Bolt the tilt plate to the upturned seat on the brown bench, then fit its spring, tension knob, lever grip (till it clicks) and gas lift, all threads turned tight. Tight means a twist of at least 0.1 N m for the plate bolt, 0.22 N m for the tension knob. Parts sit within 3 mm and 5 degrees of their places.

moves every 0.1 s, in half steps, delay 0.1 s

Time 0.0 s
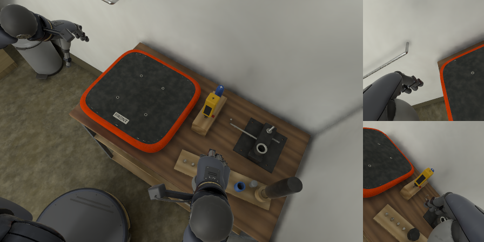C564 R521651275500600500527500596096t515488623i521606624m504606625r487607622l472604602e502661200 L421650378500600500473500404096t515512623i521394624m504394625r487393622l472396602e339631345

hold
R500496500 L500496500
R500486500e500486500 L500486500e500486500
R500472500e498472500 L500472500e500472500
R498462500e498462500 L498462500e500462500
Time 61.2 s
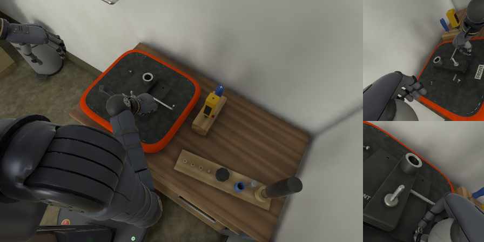C564 R474705351500600499566500575000t515536625i516559625m506544572r491540564l478540557e485665256 L399654373510599504407510464061t515491625i521415626m504415625r488414622l473412609e314644323

R502516500
R502518500
R502516500
hold
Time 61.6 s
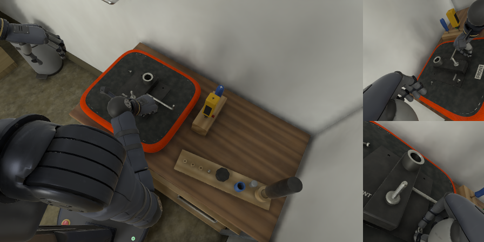C564 R475708351500600499566500576000t515536625i516559625m506544572r491540564l478540557e484665256 L399654373510599504407510464061t515491625i521415626m504415625r488414622l473412609e314644323

hold
hold
Rt500501500i500499500
Rt500499500i500501500
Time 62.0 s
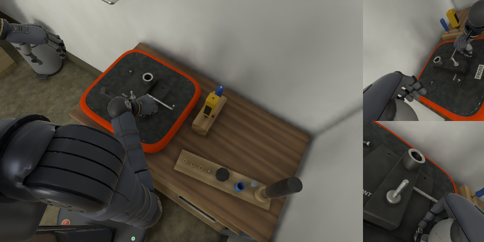C564 R475708351500600499566500576000t515536625i516559625m506544572r491540564l478540557e484665256 L399654373510599504407510464061t515491625i521415626m504415625r488414622l473412609e314644323

Rt500497500i500502500
Rt500496500i499504500
Rt500495500i499504500
Ri499504500
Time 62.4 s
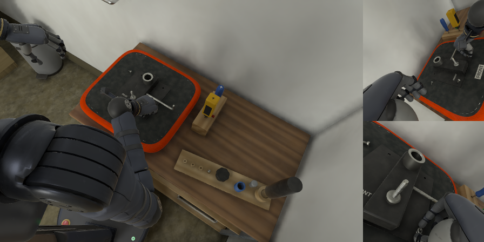C564 R475708351500600499566500575004t515533624i515561625m506544572r491540564l478540557e484665256 L399654373510599504407510464061t515491625i521415626m504415625r488414622l473412609e314644323

Rt500496500i499504500
R500496500t500497500
R502474498500502500500i500503500
R512454491t500498500i500499500m500500501r500500501l500500501
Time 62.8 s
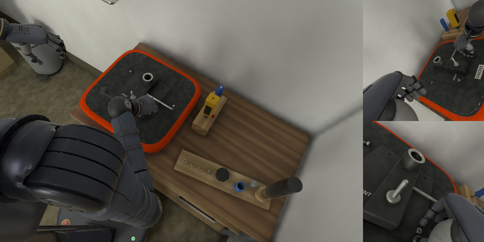C564 R475707351500600499566501575009t515530624i515564625m506544572r491540564l478540557e484665256 L399654373510599504407510464061t515491625i521415626m504415625r488414622l473412609e314644323

R538462468500508500500t501500500m500500502r500500502
R565484444500516500500e535484446
R578496432500518500500t500501500l500500501
R582500431500518500500m500500501l501499501
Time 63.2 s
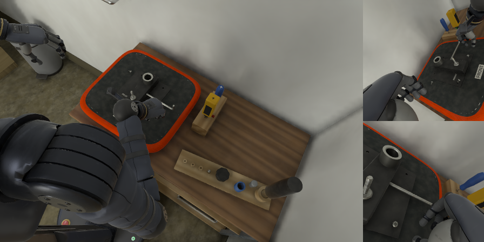C564 R485701343500600500572500570009t515529624i515564625m506544573r491540565l478540558e488663250 L399654373510599504407510464061t515491625i521415626m504415625r488414622l473412609e314644323

R580500431500518500500
R580502431500518500500
R580504433500518500500e531462436
R580506433500518500500e527460440
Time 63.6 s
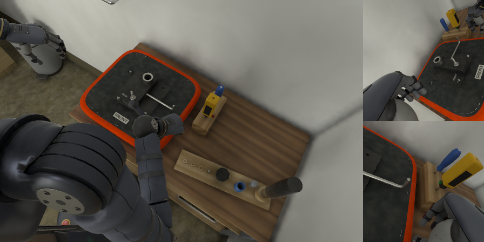C564 R503701327499600500581501559008t515530624i515563625m506544574r491540565l479539559e495656234 L399654373510599504407510464061t515491625i521415626m504415625r488414622l473412609e314644323

R580512431500518498500e519458441
R578516432500518498500e513460445
R578520434500518500500e509462451
R579524436500518500500e506466460
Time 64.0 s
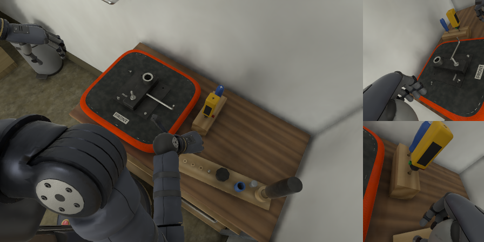C564 R520704312500600500588500548008t515530624i515563625m506544574r491540565l479539559e500647221 L399654373510599504407510464061t515491625i521415626m504415625r488414622l473412609e314644323

R577528436500518498500e502470466
R573530438500518498500e500474472
R559524449500516500500
R544516462500510500500
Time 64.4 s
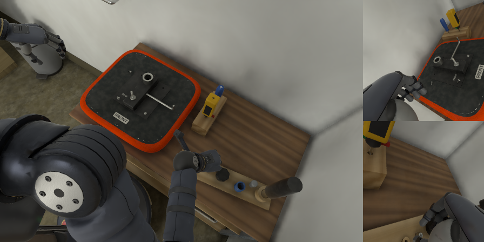C564 R538711298499600500594500534008t515530624i515563625m506544574r491540565l479539559e501639212 L399654373510599504407510464061t515491625i521415626m504415625r488414622l473412609e314644323

R523508481
R506502494498502498500
R500500500
R498500502500500500500
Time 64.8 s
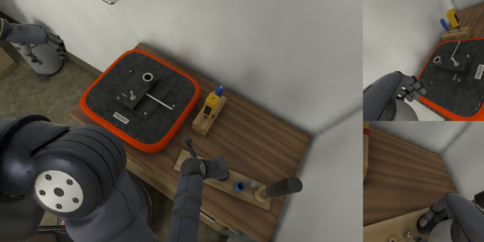C564 R541712295500600500595500532008t515530624i515563625m506544574r491540565l479539559e501639211 L399654373510599504407510464061t515491625i521415626m504415625r488414622l473412609e314644323

R500504500
R500524500
R500544502
R500544504
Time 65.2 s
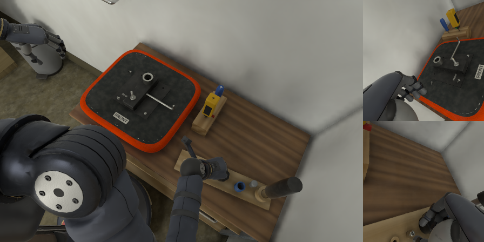C564 R541715295500600500595500532008t515530624i515563625m506544574r491540565l479539559e500640212 L399654373510599504407510464061t515491625i521415626m504415625r488414622l473412609e314644323

R498534502
R498516500
hold
R500500500
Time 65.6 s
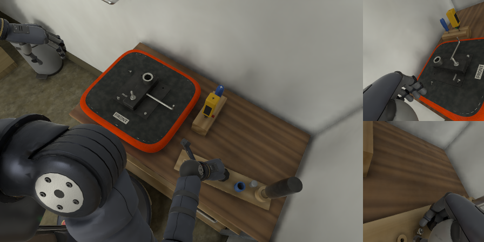C564 R541721295500600500595500532008t515530624i515563625m506544574r491540565l479539559e498643214 L399654373510599504407510464061t515491625i521415626m504415625r488414622l473412609e314644323

hold
hold
R502500498
Rt500504500i500497500
hold
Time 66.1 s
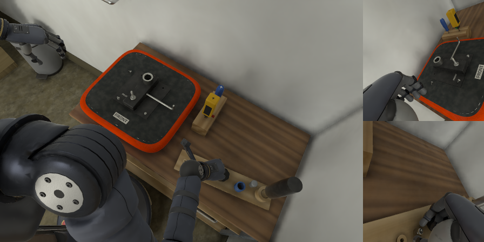C564 R541721295500600500595500532007t515531624i515563625m506544574r491540565l479539559e498643214 L399654373510599504407510464061t515491625i521415626m504415625r488414622l473412609e314644323

Rt500504500i500496500
Rt500504500i500496500
Rt500504500i500496500
Rt500504500i500496500
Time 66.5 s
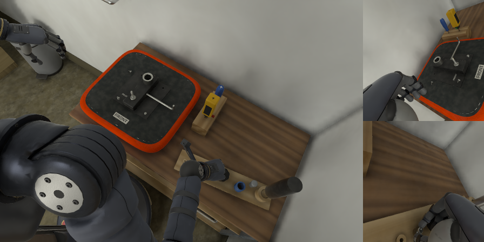C564 R541721295500600500595500532001t515535624i516559625m506544574r491540565l479539559e498643214 L399654373510599504407510464061t515491625i521415626m504415625r488414622l473412609e314644323

Rt500502499i500498499
Rm500500499r499500499l500500499
Rm500500498
Ri500499500r500501498
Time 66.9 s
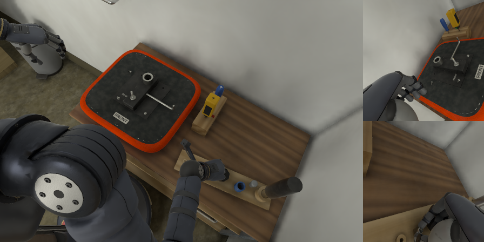C564 R541721295500600500595500532001t515535624i516558625m506544573r490540565l479539558e498643214 L399654373510599504407510464061t515491625i521415626m504415625r488414622l473412609e314644323

hold
hold
R498472502i500498499m500500499l500501499e512486491
R492444506500498500500e517478485
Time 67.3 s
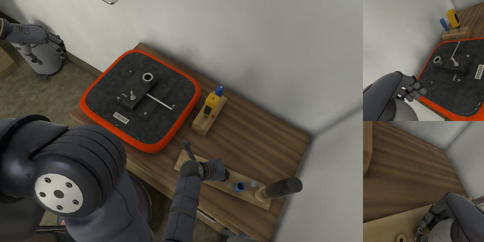C564 R541721295500600500595500532001t515535624i516559626m506544572r490541564l479539558e498643214 L399654373510599504407510464061t515491625i521415626m504415625r488414622l473412609e314644323

R469434526500492500500e516484491
R446436545500484500500
R435438556500480500500
R431442560500478500500
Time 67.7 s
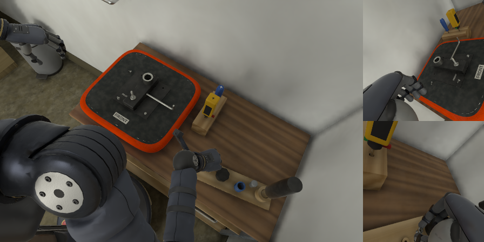C564 R533706302500600500592500540001t515535624i516558625m506544571r490541563l479540557e501640213 L399654373510599504407510464061t515491625i521415626m504415625r488414622l473412609e314644323

R431446564500478500500e518518535
R434450568500480502500e521524547
R436458574500480502500e517534561
R436468580500478500500
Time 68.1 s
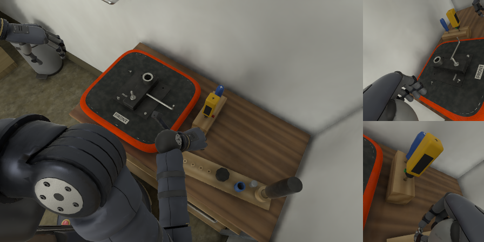C564 R516694319500600500583500556001t515535624i516558625m506544571r490541563l479540557e505646224 L399654373510599504407510464061t515491625i521415626m504415625r488414622l473412609e314644323

R438476584500478500500
R441482587500478502500
R443490591500478502500
R447496593500478500500
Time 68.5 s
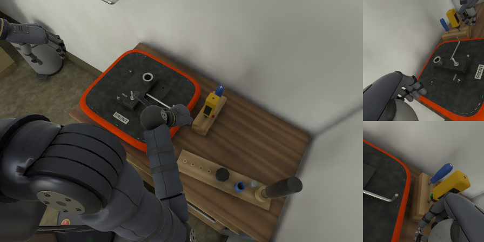C564 R505690335500600500574500567001t515535624i516558625m506544571r490541563l479540557e506653238 L399654373510599504407510464061t515491625i521415626m504415625r488414622l473412609e314644323

R451500595500478500500
R453502597500478502500e491518595
R459506600502478502500e491510593
R470512602502478500500e489504589
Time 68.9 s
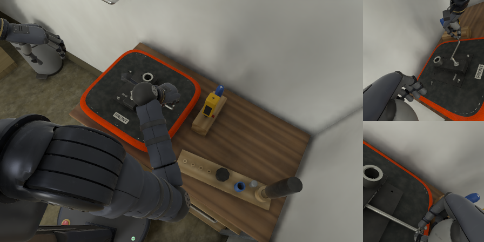C564 R493691360500600499560501580001t515535624i516558625m506544571r490541563l479540557e503660265 L399654373510599504407510464061t515491625i521415626m504415625r488414622l473412609e314644323

R484520601502480500500e491498583
R497526598502480500500
R505534584502482502500
R509540562500486502500
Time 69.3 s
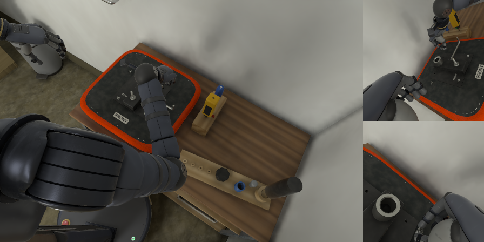C564 R491695379500600500548500587001t515535624i516558625m506544571r490541563l479540557e501659278 L399654373510599504407510464061t515491625i521415626m504415625r488414622l473412609e314644323

R506546534
R503544510502498500500
R502528498
hold
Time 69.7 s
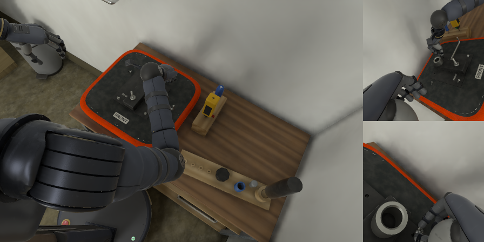C564 R492704385500600499544501590001t515535624i516558625m506544571r490541563l479540557e500658285 L399654373510599504407510464061t515491625i521415626m504415625r488414622l473412609e314644323

hold
R500500500
R500502500
R498510500
R498518498
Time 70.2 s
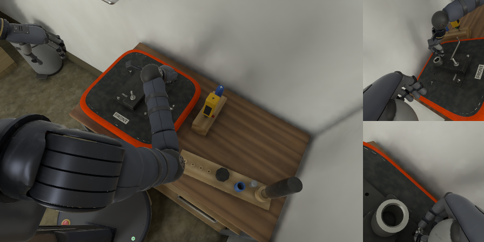C564 R492705385500600500544500590001t515535624i516558625m506544571r490541563l479540557e499659284 L399654373510599504407510464061t515491625i521415626m504415625r488414622l473412609e314644323

R498518498
R500516498
hold
R500504500
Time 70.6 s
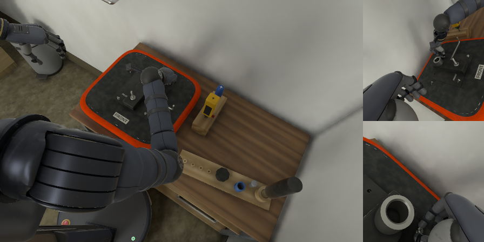C564 R492708385500600500544500590001t515535624i516558625m506544571r490541563l479540557e499659284 L399654373510599504407510464061t515491625i521415626m504415625r488414622l473412609e314644323

hold
hold
Rt501501500i500499500
Rt501500500i500500501
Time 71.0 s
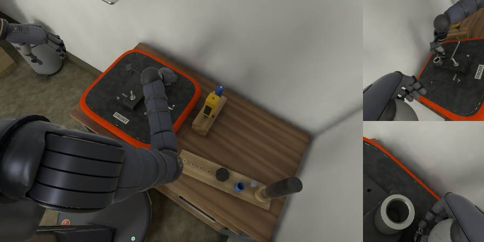C564 R492708385500600500544500590001t515535624i516558625m506544571r490541563l479540557e498659284 L399654373510599504407510464061t515491625i521415626m504415625r488414622l473412609e314644323

Rt500498500i500502500
Rt500497500i500504500
Rt500497500
hold
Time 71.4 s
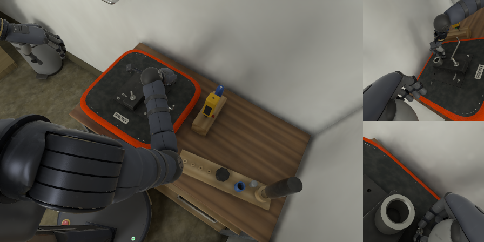C564 R492708385500600500544500590003t515534624i516559625m506544571r490541563l479540557e498659284 L399654373510599504407510464061t515491625i521415626m504415625r488414622l473412609e314644323

Ri499503500
Rt500497500i499503500
R500492498i499503500
R500476498t500496501
R502456500t500498501m500500501r500500501l500500501
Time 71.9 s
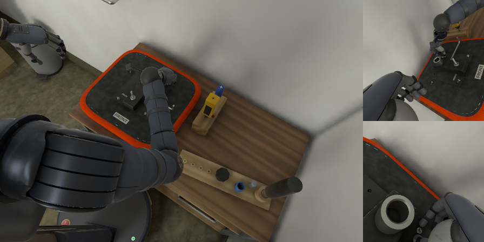C564 R492707385500600500544500590007t515531624i515562625m506544571r490541563l479540557e499659284 L399654373510599504407510464061t515491625i521415626m504415625r488414622l473412609e314644323

R500442500i500501501m500500502r500500502
R500444500
R500454502t500501500m500500502r500499501l500500501
R500472502r500499501
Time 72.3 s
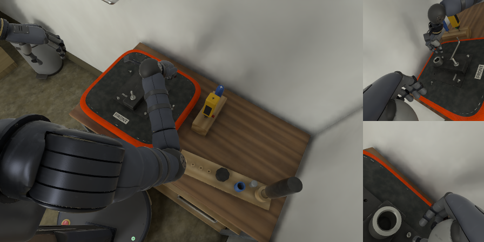C564 R492696385500600500544500590009t515529625i515564626m507544573r490541565l478540558e500658285 L399654373510599504407510464061t515491625i521415626m504415625r488414622l473412609e314644323

R500488500
Rl501499501
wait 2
Rt500498500i499502500
Rt500490502i499512502
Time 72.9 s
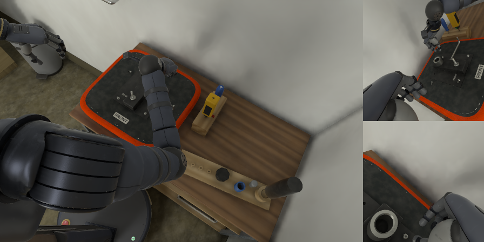C564 R492693385500600500544500590008t515530625i515564626m507544574r490540566l479539560e501658286 L399654373510599504407510464061t515491625i521415626m504415625r488414622l473412609e314644323

Rt500475502i499527502
Rt500465499i500536498
Rt501468497i501529496
Ri501516496
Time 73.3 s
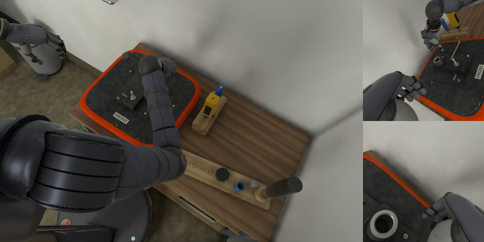C564 R492693385500600500544500590043t515508627i514590628m507544574r490540566l479539560e501658286 L399654373510599504407510464061t515491625i521415626m504415625r488414622l473412609e314644323

Rt500491498
hold
hold
R481486511t500508501i500492501
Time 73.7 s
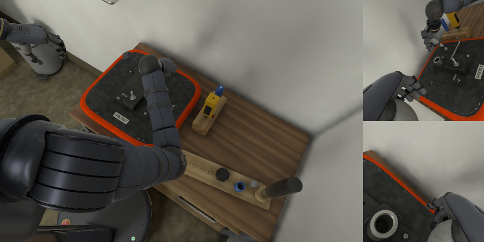C564 R492693385500600500544500590071t515488623i515606624m507544574r490540566l479539560e501658286 L399654373510599504407510464061t515491625i521415626m504415625r488414622l473412609e314644323

R457474524502502500500t500511501i500489502e480498533
R436468536t500514501i500488501
R422470542502502498500t500511496i500487492
R416484547504504498500t500511490i500488489e455490559
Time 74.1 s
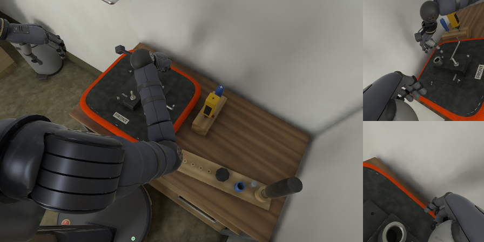C564 R484689390500600501545499589055t515499624i515595625m507544574r490540566l479539560e497657292 L399654373509599504407510464061t515491625i521415626m504415625r488414622l473412609e314644323

R416508545t501512483i501488483e477478559
R430540538502502498500t501509486i501490489e481480549
R444564533504502500500t501512491i501490494e466494532
R451578527504502500500t501511497i501490499e455502519
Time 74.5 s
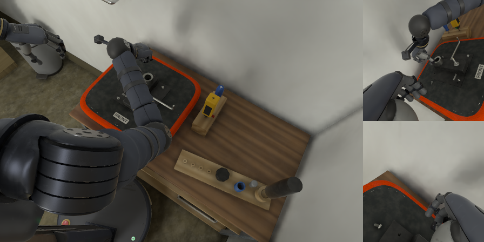C564 R466691400502600503547497588031t516514610i516578609m507544574r490540566l479539560e489654304 L399654373510599504407510464061t515491625i521415626m504415625r488414622l473412609e314644323

R457580520504502500500t501510499i501494500
R467568516504502500500t501508499i501494499
R479550511502502500500t499498500i500499499
R490526505t499494499i500499499m500500499r500501499l500500499
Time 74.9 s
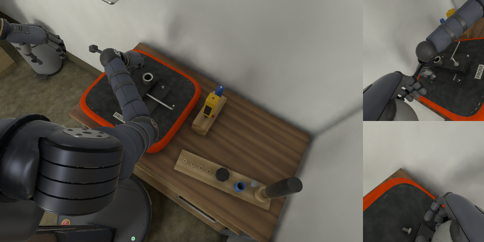C564 R456708405502600505549495587014t517527606i517568608m507544574r490540566l479539560e478654308 L399654373510599504407510464061t515491625i521415626m504415625r488414622l473412609e314644323

Rt500499500i500498500m499500500r499500500l500501500
Rl500500501
Rm500500501r500500501l500500501
Rt500504500
